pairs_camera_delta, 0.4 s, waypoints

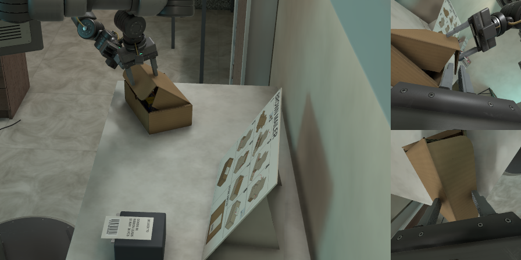R -163 -169 1852, 13 69 72, -89 39 -22, 68. L -229 -209 1938, 41 50 -76, -70 -36 -61, 13. Base. Camera 1010, 3 -84 -54

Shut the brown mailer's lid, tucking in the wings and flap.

R: position x=+4 y=+7 z=+6 rotation rx=+0.8 ry=+1.5 rz=-2.3 grip=-3 | L: position x=-15 y=-18 z=+27 rotation rx=-0.1 ry=+0.0 rz=+0.0 | base forward=+0 left=+0 turn_left=+0.0
